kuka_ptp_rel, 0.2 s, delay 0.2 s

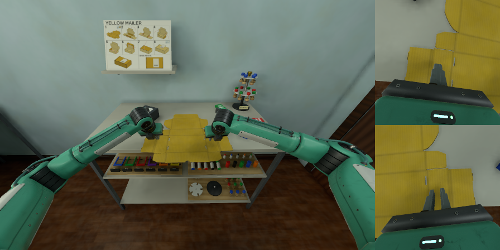R joints 78 37 -78 104 57 -83 59, 665 -138 842, 47 4 -88, 12 -99 3, 15. L joints 64 37 -58 104 52 -89 55, 673 168 843, 46 -9 -88, -2 -100 10, 0. Torso joints 491. Base. Head 0 35. Camera 144 0 1299, 82 0 -58, 0 -100 0

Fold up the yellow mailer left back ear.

R: PTP_REL {A1 1.34, A2 -1.83, A3 -0.92, A4 -2.87, A5 5.42, A6 0.12, A7 -13.18}
R: GRIP(37.9)
L: PTP_REL {A1 -0.13, A2 -1.61, A3 4.84, A4 -10.94, A5 11.91, A6 0.50, A7 -8.89}
